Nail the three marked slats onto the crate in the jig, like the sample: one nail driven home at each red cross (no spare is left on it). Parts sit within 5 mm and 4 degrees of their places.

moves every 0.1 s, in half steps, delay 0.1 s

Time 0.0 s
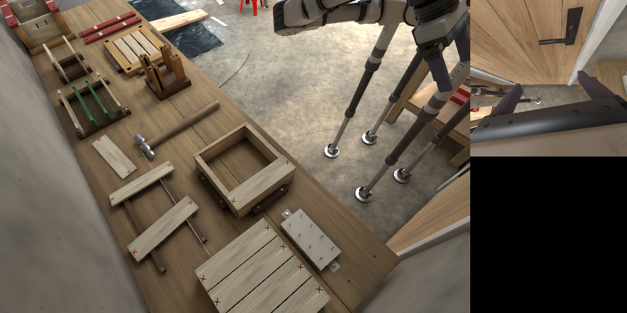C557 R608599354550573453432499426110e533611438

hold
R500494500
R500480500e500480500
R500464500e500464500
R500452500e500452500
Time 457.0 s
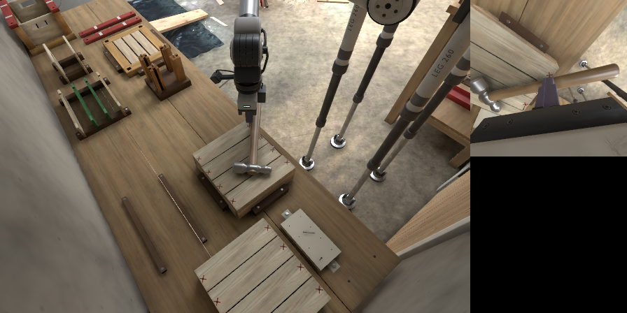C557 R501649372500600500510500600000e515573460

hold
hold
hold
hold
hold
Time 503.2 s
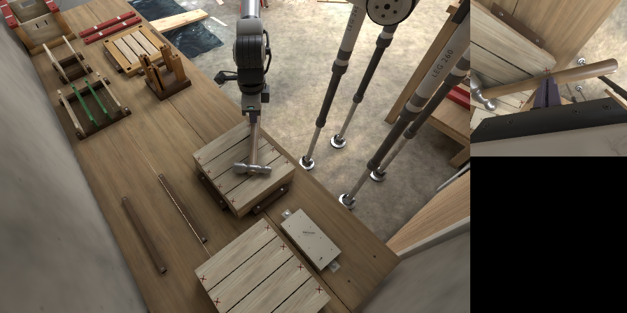C557 R504650373503600502510497599003e515574461

hold
R500502500
R500502500501500498511
hold
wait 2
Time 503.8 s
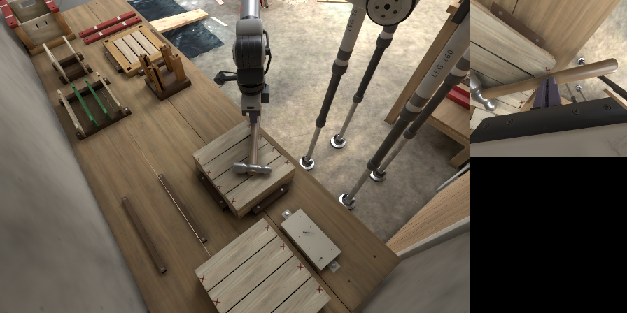C557 R504650373503600503510497599003e515574460

hold
hold
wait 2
R500486500
R500476500499500502487
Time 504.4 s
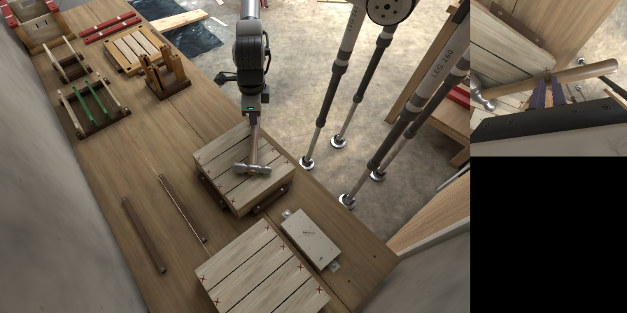C557 R504650373504600503510497599014e515574460

R504476501496500505500
R507486500495500506500
R506494499
hold
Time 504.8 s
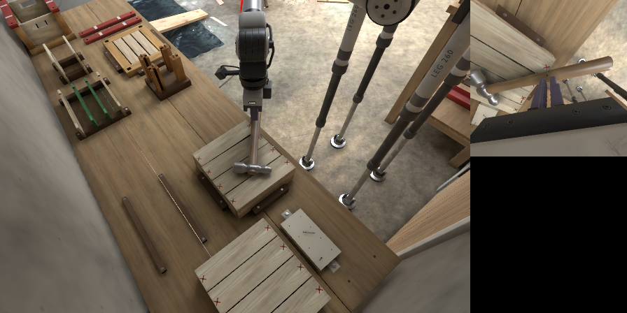C557 R505646373501600501510499600001e517571462

hold
hold
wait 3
R489510502
R480518503
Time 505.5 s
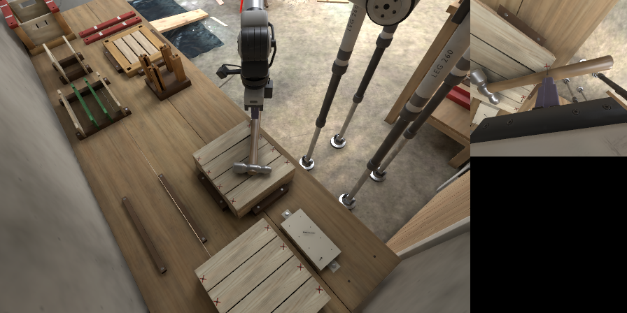C557 R505646373500600500510500600000e517571462

R484520501
R494516501
R494508501
R492508501
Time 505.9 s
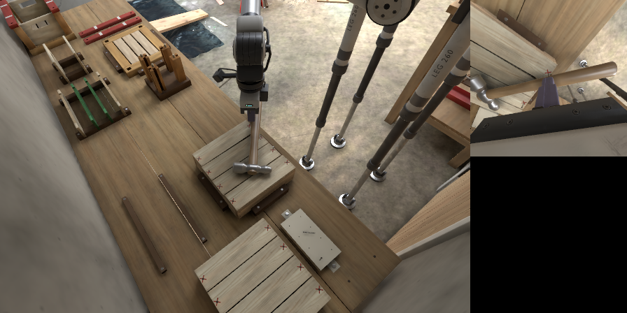C557 R502649373500600500510500600000e516573462

R493508503
hold
R499508502500500500500
R500508500
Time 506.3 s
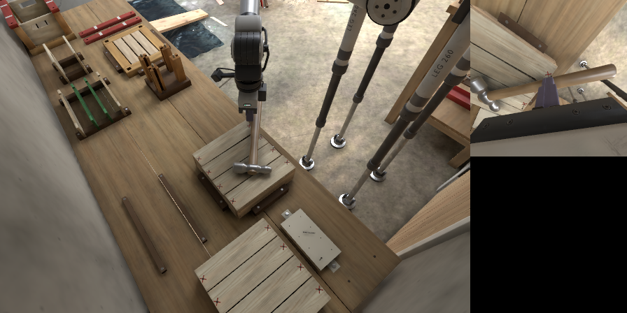C557 R501649373500600500510500600000e516573462

hold
hold
R502512501
R502516501
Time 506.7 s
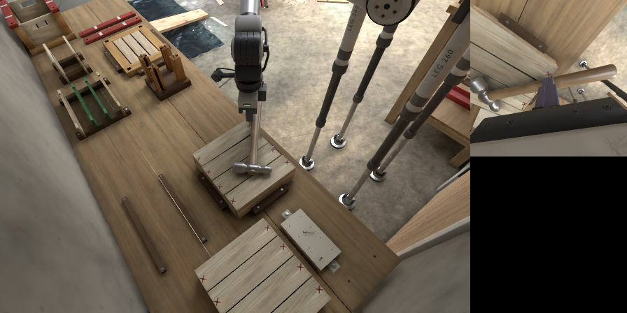C557 R501649373500600500510500600000e516573462

R502520501
R500524503501500498500
hold
hold
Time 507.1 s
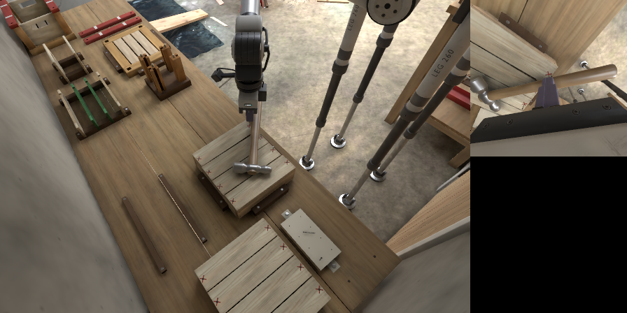C557 R501649373500600500509500600000e516573462

hold
hold
R502524501
hold
hold
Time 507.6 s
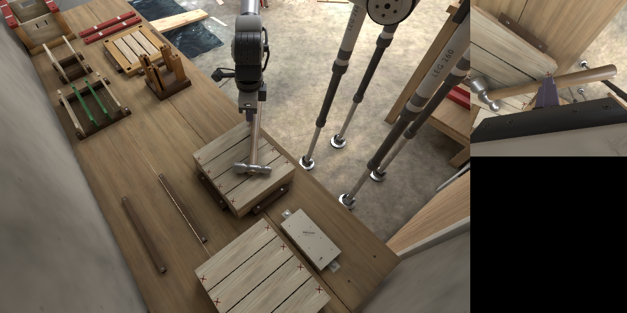C557 R501649373500600500510500600000e516573462

hold
R500522503
R500520503
R500518503
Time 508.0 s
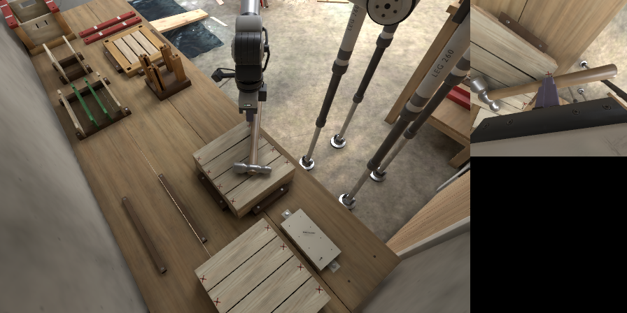C557 R501649373500600500509500600000e516573462

hold
hold
R500522503
R500526503
R500530503502500497500
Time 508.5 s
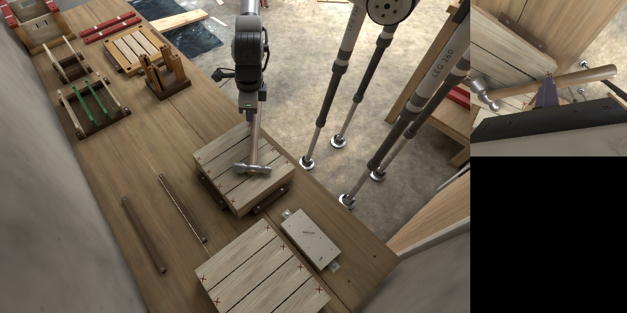C557 R501649373500600500509500600000e516573462

R502534504
R502538504
R502538504
hold
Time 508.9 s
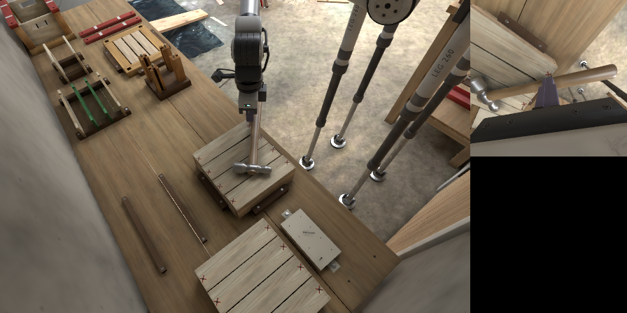C557 R501649373500600500509500600000e516573461

hold
hold
hold
hold
hold
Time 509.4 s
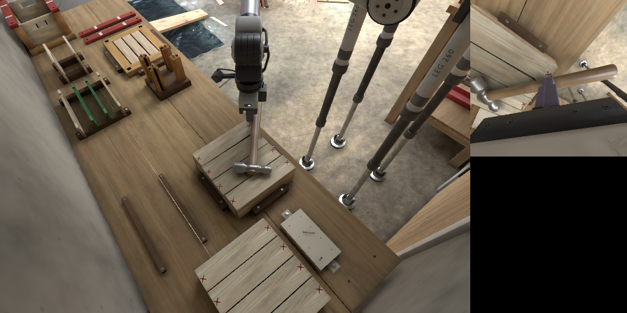C557 R501649373500600500509500600000e516573461

hold
hold
hold
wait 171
R500526503
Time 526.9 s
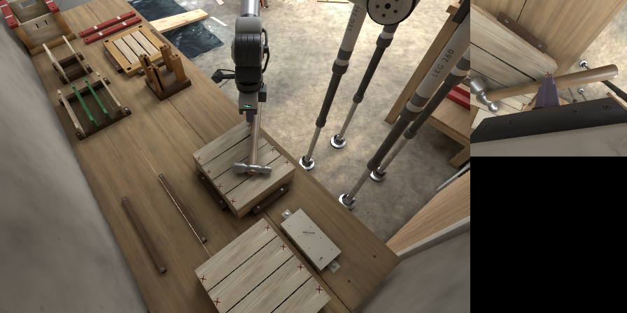C557 R501650373500600500509500600000e516574461

R500520503501502498500
R502512501
R502508501500500500500
R502506501
